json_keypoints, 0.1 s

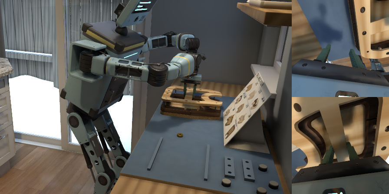R 470 127 101, -1 0 -100, -98 -18 1, 39. L 408 330 155, 0 0 -100, -33 -94 0, 60. Base. Camera 844 -1481 638, -35 88 -33, 92 39 5
{"right": {"points": [470.9, 127.2, 220.7, 499.0, 132.5, 100.4, 440.6, 121.6, 101.0]}, "left": {"points": [408.5, 329.9, 274.9, 395.2, 291.9, 155.0, 421.6, 367.4, 154.8]}, "base": [0.0, 0.0, 0.000]}

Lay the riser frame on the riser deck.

{"right": {"points": [470.8, 127.2, 219.7, 494.2, 131.6, 99.5, 445.5, 122.5, 99.9]}, "left": {"points": [408.2, 330.0, 275.1, 394.8, 292.0, 155.2, 421.2, 367.4, 155.0]}}
